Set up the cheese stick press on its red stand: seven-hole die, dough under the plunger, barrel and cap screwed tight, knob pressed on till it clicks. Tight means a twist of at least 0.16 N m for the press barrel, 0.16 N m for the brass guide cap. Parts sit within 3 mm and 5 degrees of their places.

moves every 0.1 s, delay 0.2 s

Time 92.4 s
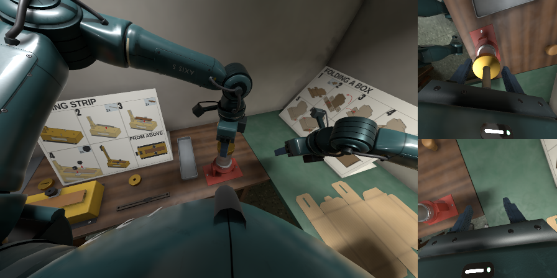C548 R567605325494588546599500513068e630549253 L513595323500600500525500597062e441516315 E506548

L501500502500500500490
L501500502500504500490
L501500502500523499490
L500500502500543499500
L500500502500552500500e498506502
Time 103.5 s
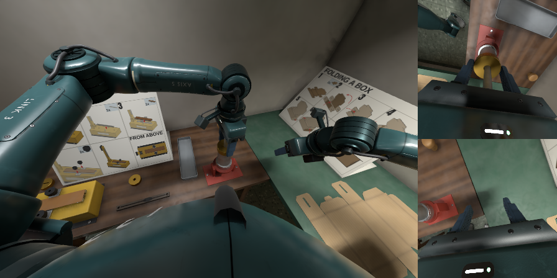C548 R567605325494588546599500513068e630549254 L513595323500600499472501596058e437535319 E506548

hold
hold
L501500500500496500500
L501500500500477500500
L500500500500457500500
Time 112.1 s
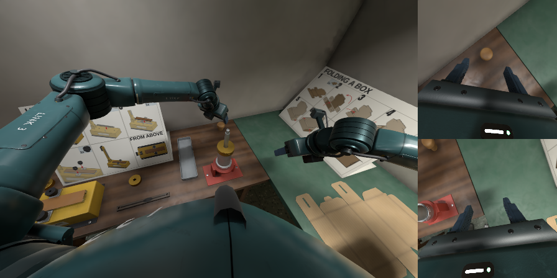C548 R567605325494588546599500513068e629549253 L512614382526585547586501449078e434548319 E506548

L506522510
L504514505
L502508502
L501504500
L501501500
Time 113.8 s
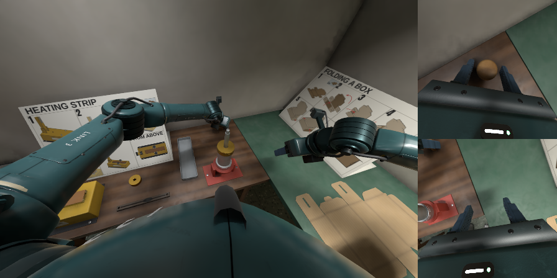C548 R567605325494588546599500513068e629549253 L516633389525583550589500455059e446561317 E506548

hold
R495496502503494504478 L499500500500500500460
R489492504506486508500 L499500500500500500460
R484488504509478513500 L500500500500500500460
R481484505512473516500 L500500500500500500460
R482483505512474516500 L500500500500500500490
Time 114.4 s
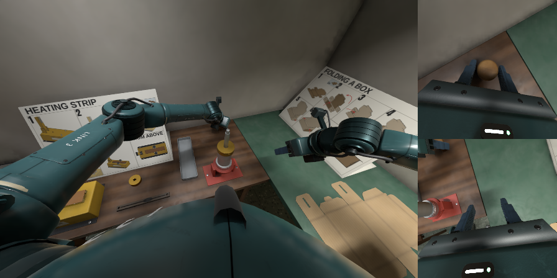C548 R564603326480585549596507527048e631548248 L516633389525583550589500455042e446561317 E506548

R484485504511477515500 L500500500500500500490
R486487503510479514500 L500499500500500500490
R487487503510479513500 L500493499
R487486502511478513500e498514504 L499486498
R486486501511476514500e496522509 L498480497
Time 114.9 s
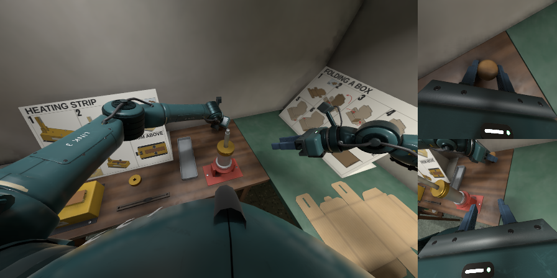C548 R555596328436563545569521569046e632549243 L516633388525583550589500455040e446560318 E506548

R484484500512473516500e492529517 L498469495
R482479500515469519500 L497456493
R482479499515468520500 L496450490e482467503
R482480499514470519500 L496450486
R478488497511476515500 L496452481
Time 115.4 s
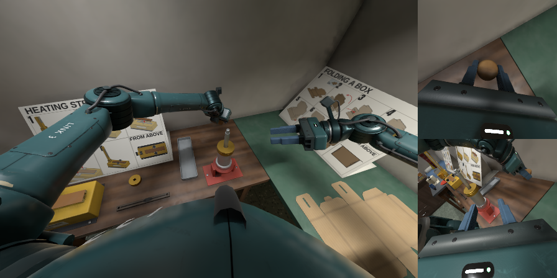C548 R547586329405529514519516597046e626564254 L514615386525582551589500455040e437548319 E506548

R472496495509482511500 L496452476
R465505494505490506500 L497455471
R461513493501496502500 L497460466499499500500
R467513494500499500500 L497465461
R476510496 L497468457e486476493
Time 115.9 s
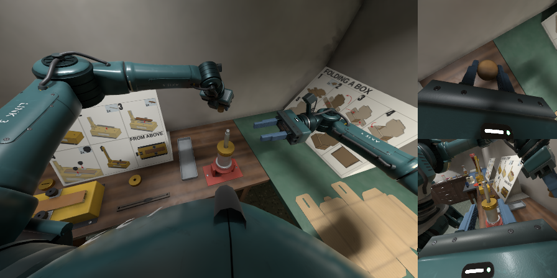C548 R531584327402508483483500599046e615575268 L512590373525582551589500455040e428534318 E506548

R486506497 L497473454
R493503498 L498477451
L498479451500499500500
L498480450
L498482450e500480494
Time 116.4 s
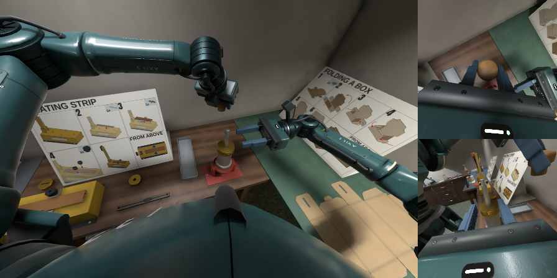C548 R522587325402508483483500599046e613578269 L511573349525582551590500456040e421523314 E506548

L498483449
L498487452499499501500
L498493455
L499504469
L499512484
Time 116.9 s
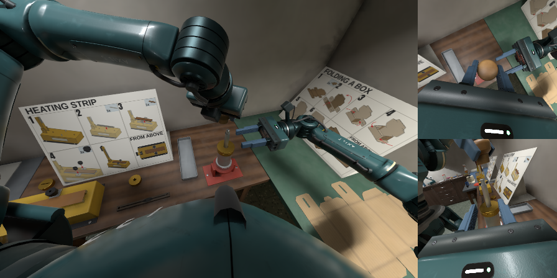C548 R522588325402509483483500599046e613578269 L509564322524582552590500457040e423514312 E506548

L500512494
L500507498
L500503499
hold
hold
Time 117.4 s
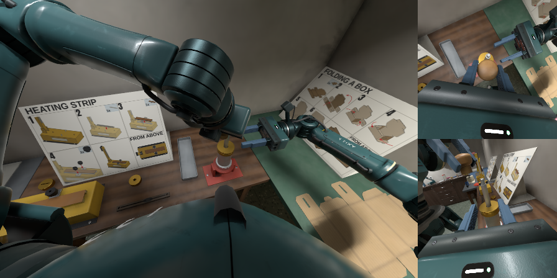C548 R522588325402509483483500599046e613578269 L509568315524583551590500457040e425515313 E506548

hold
hold
R492501498500500500484 L504501507
R484502497 L507502514
R481502497 L508503518e503502501
R482502497 L509502519
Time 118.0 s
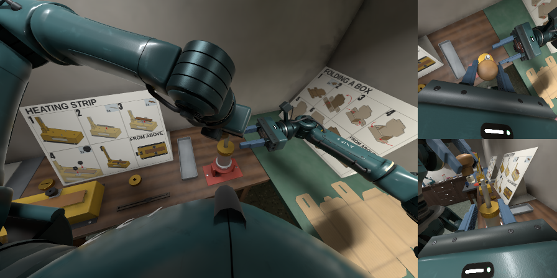C548 R518588324402509483483500599037e612579270 L511569318524583551590500457040e426516313 E506548

R484501497 L508503514
R486501497 L504505509
R490501498 L502507504
R494501499 L501508501
L500508500
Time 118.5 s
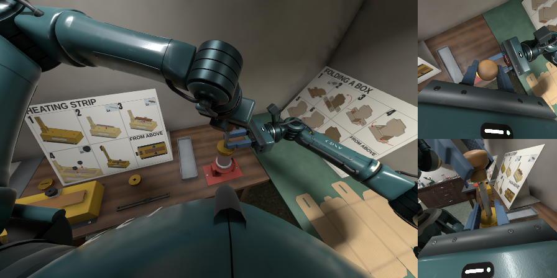C548 R510588323402509483483500599030e609580272 L514571325524583551590500457040e427517314 E506548

R499500500 L500507500
hold
hold
hold
R500500500500500500470
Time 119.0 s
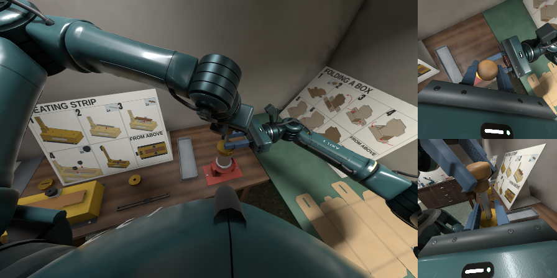C548 R509589323402509483483500599030e609581272 L514574325524583551590500457040e428519315 E506548

hold
hold
hold
hold
hold
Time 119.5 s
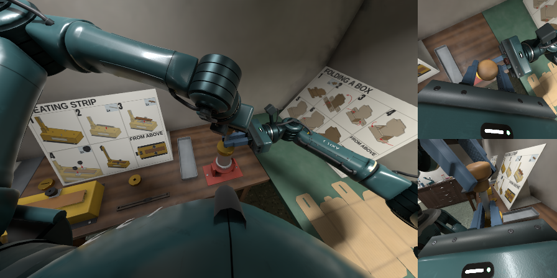C548 R509589323402509483483500599013e609581272 L514574325524583551590500457040e428519315 E506548

L500502500
R500498500 L500505500
R500497500 L500506500
R500495500 L500508499
R500494500 L499510499
R499492500 L499513500
R499491500 L499514500
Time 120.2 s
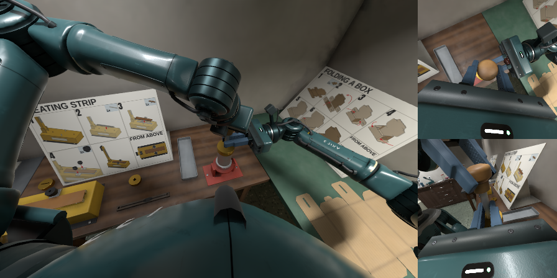C548 R509589323402510483483501599013e609580272 L514575325525582552590500457040e428520315 E506548

hold
hold
hold
hold
R500498500e501498501 L499505499
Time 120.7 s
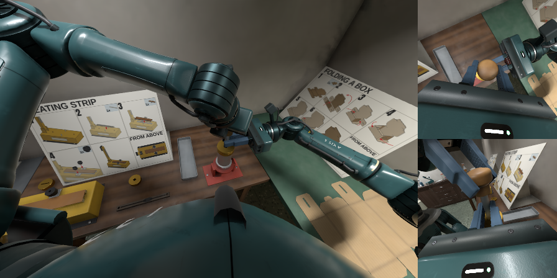C548 R509588323402510483483501599013e609580273 L514576325525581552590500457040e428520315 E506548

R500501500 L499500499
R500506500 L500497500
R500509500 L500495500
R500510500 L500494500
hold
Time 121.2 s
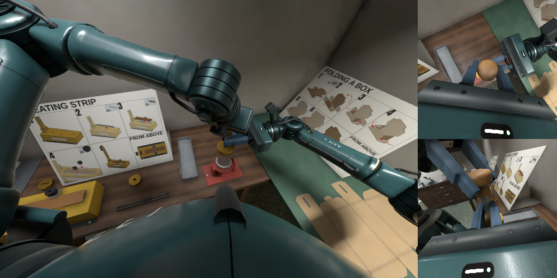C548 R509587323402508483482500598013e609580273 L514575325524583551590501457040e428520315 E506548

hold
R500505500500501498531 L500496500501500499526
R500500500 L499498500
R500497500500500499500
R503500500 L499500499
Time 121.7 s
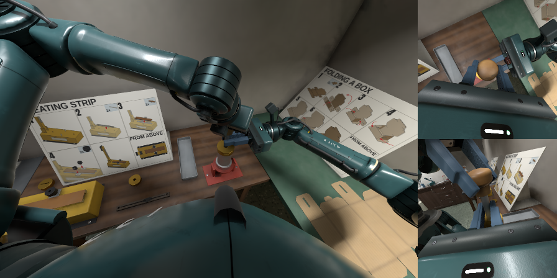C548 R509587323402508483483500599022e609579273 L514574325525582551590500457046e427519315 E506548

R511501502 L499490497
R521500504 L498479495e498484494
R532499505 L494469494e492481492
R540498506 L488466494e486484490
R540497507 L474475499
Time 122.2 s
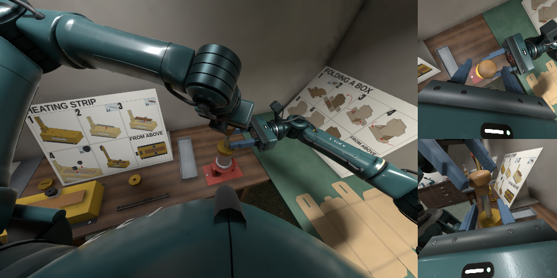C548 R516586324402509483483500599044e612577270 L513568323524582551590500457066e426514313 E506548

R535497506 L462487505
R526498505 L456494508
R517499503 L457497508
R510500502 L467498507
R505500501 L478499504
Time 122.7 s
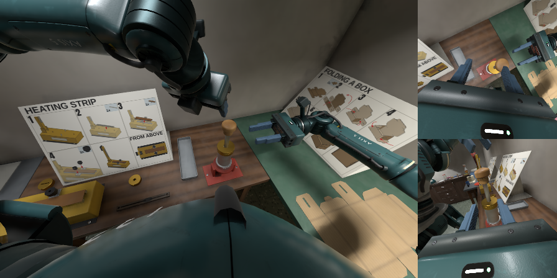C548 R534585327402509483483500599044e617574267 L495558325524582551590500457066e404516305 E506548

L488500502
L494500501
L498500501
L499500501
hold
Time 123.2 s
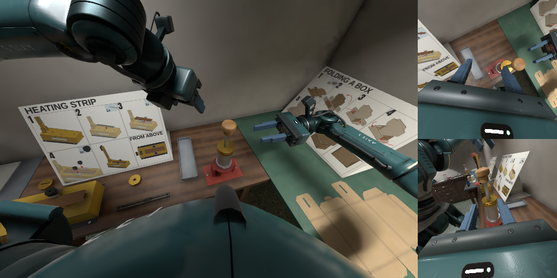C548 R536585327402509483483500599044e617574267 L486557327524582551590500457066e397518301 E506548

hold
hold
hold
hold
hold
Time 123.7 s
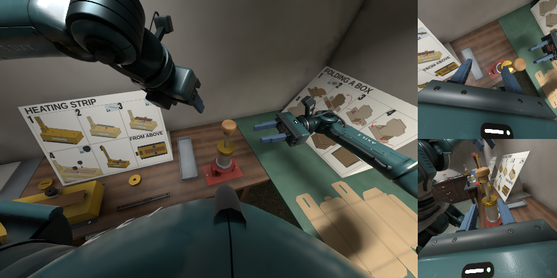C548 R536585327402509483483500599044e617574267 L486557327524582551590500457066e397518301 E506548

hold
hold
hold
hold
hold
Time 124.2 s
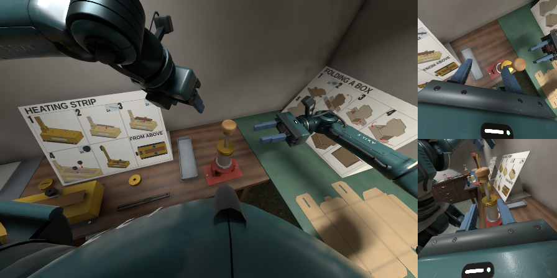C548 R536585327402509483483500599044e617574267 L486557327524582551590500457066e397518301 E506548

done
